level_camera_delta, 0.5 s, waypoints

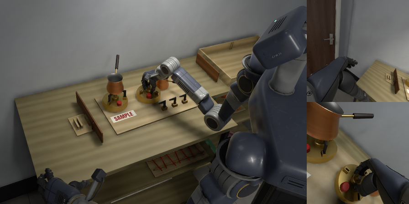R 56 993 1204, 0 100 1, -59 -1 81, 24, tips 11 27 124, 24 66 125, 5 67 124, -10 43 56, -22 42 51. L -188 783 524, -4 62 78, 97 20 -11, 96, tips 15 12 123, 21 -106 124, 4 -106 125, -13 -107 122, -28 -104 102. Base. Camera 1052, 5 67 74, 100 -8 0

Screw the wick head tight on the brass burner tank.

R501494500499475499508t498496500i500505500m500505500r500500500l500500500 L500500502500500500500 B500500500
